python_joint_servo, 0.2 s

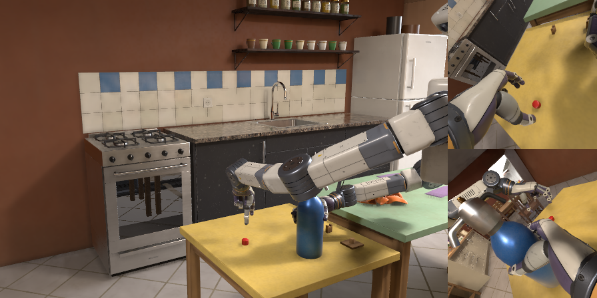R joints 25 30 -56 83 132 -29 -17, 478 36 140, -33 92 -21, 94 34 0, 88, tips 14 -3 125, 21 104 125, 4 96 125, -12 96 122, -28 95 107. L joints 59 20 -63 49 84 -54 -46, 687 116 112, -1 0 -100, -51 86 0, 76, tips 16 -1 125, 24 -92 126, 6 -92 126, -10 -40 66, -21 -39 60. Torso joints 762. Base. Camera -151 1212 641, 64 -74 -20, -76 -65 -1
right.servo_j([0.437, 0.520, -0.974, 1.454, 2.303, -0.514, -0.296])
right.gripper.move(0.088)
right.move_thumb(0.014, -0.003, 0.125)
right.move_index(0.021, 0.104, 0.125)
right.move_middle(0.004, 0.096, 0.125)
right.move_ring(-0.012, 0.096, 0.122)
right.move_little(-0.028, 0.095, 0.107)
left.servo_j([1.028, 0.353, -1.093, 0.853, 1.473, -0.936, -0.798])
left.gripper.move(0.076)
left.move_thumb(0.016, -0.001, 0.125)
left.move_index(0.024, -0.092, 0.126)
left.move_middle(0.006, -0.092, 0.126)
left.move_ring(-0.010, -0.040, 0.066)
left.move_little(-0.021, -0.039, 0.060)
torso.move(0.762)
base.move(0.000, 0.000, 0.000)

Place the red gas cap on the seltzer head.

right.servo_j([0.438, 0.520, -0.976, 1.455, 2.301, -0.512, -0.295])
right.gripper.move(0.073)
right.move_thumb(0.014, 0.029, 0.125)
right.move_index(0.021, 0.094, 0.127)
right.move_middle(0.003, 0.086, 0.125)
right.move_ring(-0.012, 0.091, 0.122)
right.move_little(-0.028, 0.096, 0.106)
left.servo_j([0.992, 0.280, -1.083, 0.694, 1.468, -0.839, -0.836])
left.move_thumb(0.016, -0.002, 0.125)
